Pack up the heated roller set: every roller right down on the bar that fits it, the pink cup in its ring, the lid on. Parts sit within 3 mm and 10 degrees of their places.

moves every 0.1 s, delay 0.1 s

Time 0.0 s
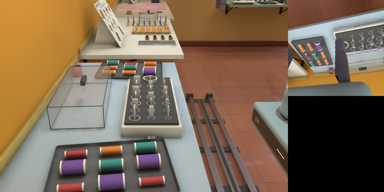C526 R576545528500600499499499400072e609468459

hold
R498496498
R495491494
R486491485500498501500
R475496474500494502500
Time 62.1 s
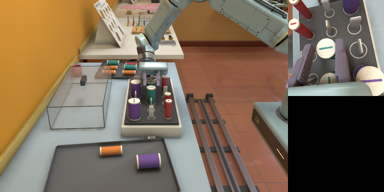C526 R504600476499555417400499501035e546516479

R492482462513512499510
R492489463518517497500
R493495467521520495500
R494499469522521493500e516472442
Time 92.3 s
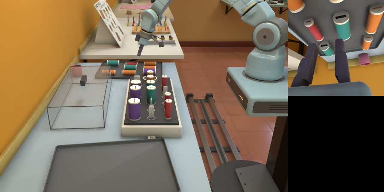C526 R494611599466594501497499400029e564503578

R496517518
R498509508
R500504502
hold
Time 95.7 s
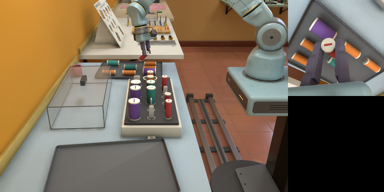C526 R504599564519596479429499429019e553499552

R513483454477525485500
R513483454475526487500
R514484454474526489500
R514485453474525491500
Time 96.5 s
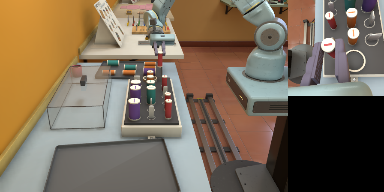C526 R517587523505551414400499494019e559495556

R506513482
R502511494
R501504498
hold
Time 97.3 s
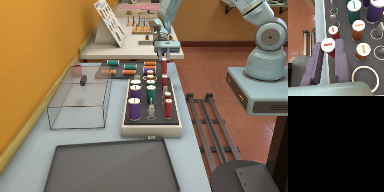C526 R519592516500547412400499499019e558496555

R500520500
R500522500
R500521500
R500516500
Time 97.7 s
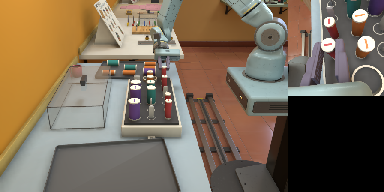C526 R520600516499546411400499500019e553501557

R500510500
R500505500
hold
hold
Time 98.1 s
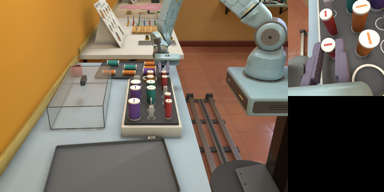C526 R519604516499546411400499500019e551505559

hold
R500500500500500500510
R500500500500500500505
hold
hold
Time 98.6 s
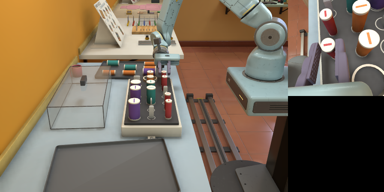C526 R519604516499546411400498500024e551505559

R500495500
R499486501
R499481513503497500500
R499482533508492501500
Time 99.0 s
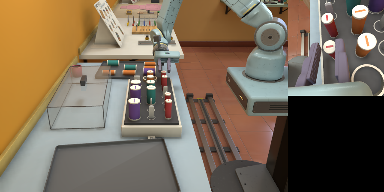C526 R519600517500547412400499499024e552503558

R499487546514486502509
R500494547521481503500
R500500545525477505500
R500504543526475508500
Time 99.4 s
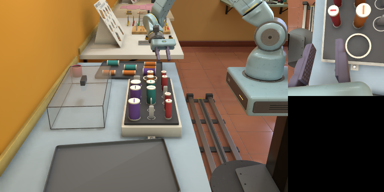C526 R519596535516567427403497476033e557497557

R500506544526474510500
R501506543525475512500
R500507544523475515500
R500508543522475517500
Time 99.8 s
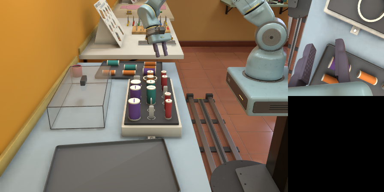C526 R519598555523591465420497441033e558494551

R500509542520475518500
R501509542518475520500
R501510543516476522500
R501511542514476523500
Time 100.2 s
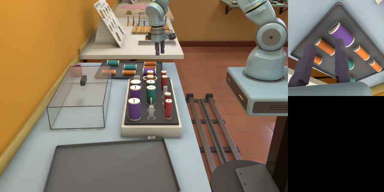C526 R518602573501600496448497415033e563489550

R501511537512479522500
R501510530508483518500
R501509524505486515500
R501509523504487514500
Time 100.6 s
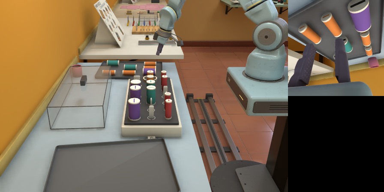C526 R518606588472596506476499403033e572489565

R501512527503488514500
R500516530502489513500
R500518529502491511500
R500518521501495507500
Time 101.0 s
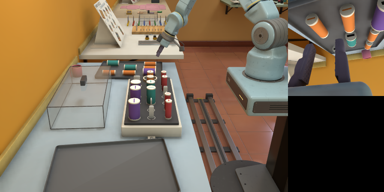C526 R518612599453588503493500400033e583497588

R500515511500498503500
R500509504
hold
hold
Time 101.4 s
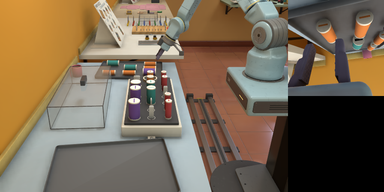C526 R518617604449586501497500400033e587505598

hold
hold
R497507501500500502500
R495514502500500504500
R494518502500500506500
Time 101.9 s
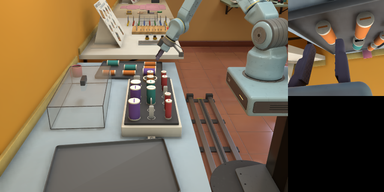C526 R517619604447585501497500400033e587506599

R494518502501501506500
R495515502501501504500
R496510501500500503500
R498504502
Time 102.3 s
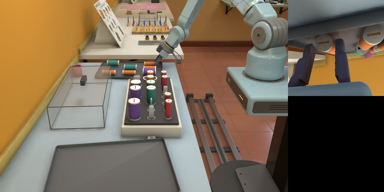C526 R514626605441581502496500400033e586514605

R500502502500500501485
hold
hold
hold
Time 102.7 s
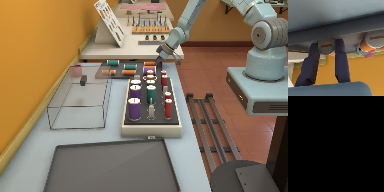C526 R514627605440580502496500400025e587516607

hold
hold
R500499500500500500490
R500492498
R500484492500499499500
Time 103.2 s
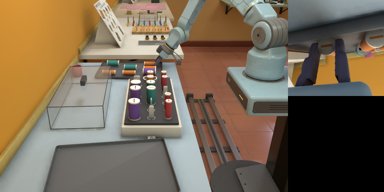C526 R514626605440580502496500400024e587516607

R501475478500497497500
R502470465500493493500
R503470456500487487500
R504473452501482482500
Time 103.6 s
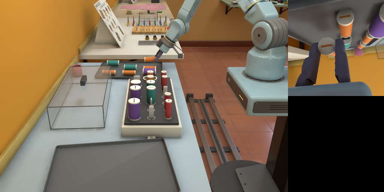C526 R515615594446584498504500400024e586505598

R504475452502479480500
R505476453504477479500
R505479454506476478500
R504480454508477479500
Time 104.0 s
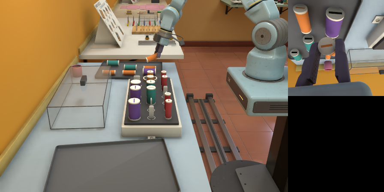C526 R518605574476596490535499406024e579491577

R504480453510477480500
R504480454512477481500
R504481453513477481500
R504483453514477483500
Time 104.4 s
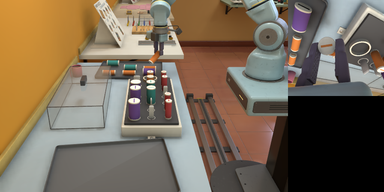C526 R520596554506600504564499424024e572484555

R503484454516477484500
R503484453518477486500
R503485453519477488500
R503486453519478489500
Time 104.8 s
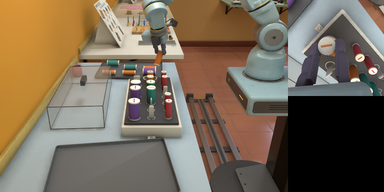C526 R522589534521592534587499450024e567484535

R502488453520478491500
R502490452521478492500
R502492450520479495500
R502496448519480497500
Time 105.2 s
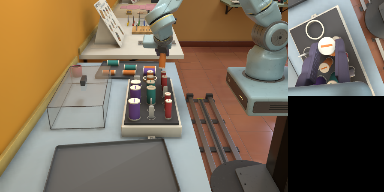C526 R524583513514574566598498481024e564487514

R502506450514485498500
R502516457509491499500
R500520475504496500500
R501519489
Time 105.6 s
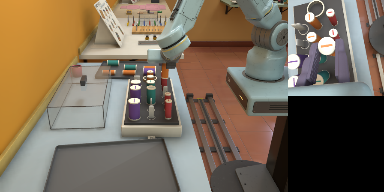C526 R525587493501560580600498500024e562495493

R500511499500500500500
R500504500
hold
hold
R500503500
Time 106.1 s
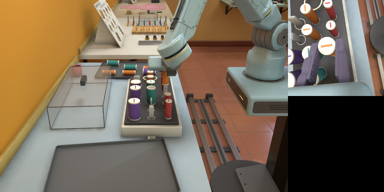C526 R525591492501560580600498500024e559499490

R500507500500500499500
R500514501
R499520501
R499523500
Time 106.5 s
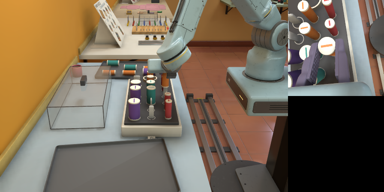C526 R525594492501560580600497500024e558500489

R500522500
R500516500e491510501
R500510500
R500505500
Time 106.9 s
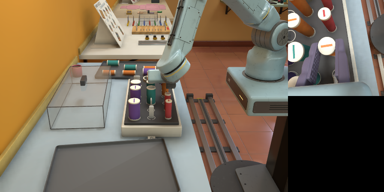C526 R525603492501559580600497501024e553506488

hold
hold
R500500500
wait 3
R500500500500500500510
R500500500500500500505
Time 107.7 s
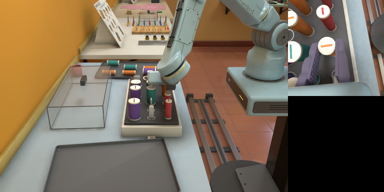C526 R525604492501560580600497501024e552507488

hold
hold
R500497500
R500490500
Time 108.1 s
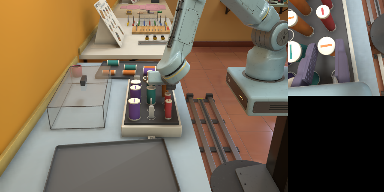C526 R525604492501560580600497500029e552507488

R501484508498501500500
R501482525496504500500
R499485541492509501504
R499491547485516502500
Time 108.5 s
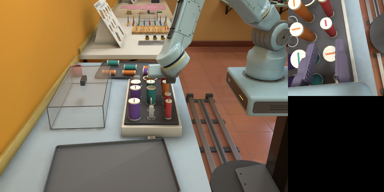C526 R525598497503562579600497498029e555501493

R499497546481522503500
R499501543480524505500
R498503541479524508500
R498504542480524510500
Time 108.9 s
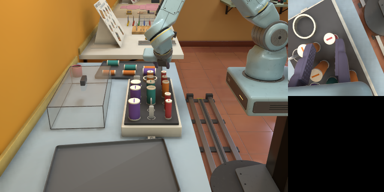C526 R524596517520580556595497470033e556492516

R498505541481524511500
R498506540482524513500
R498506541483524515500
R497507541485524516500
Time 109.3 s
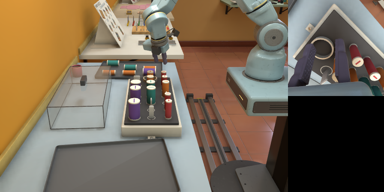C526 R523599534520595522578498438033e562488539

R496508541487524517500
R496509542488525519500
R496509541490524519500
R496510541492524520500
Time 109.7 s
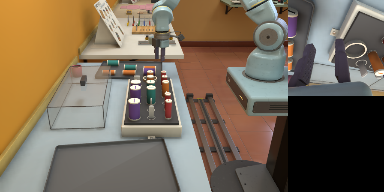C526 R521602552498600497550498414033e571486557

R496511542494524521500
R496512542496524521500
R495515542498522520500
R496520543500517516500
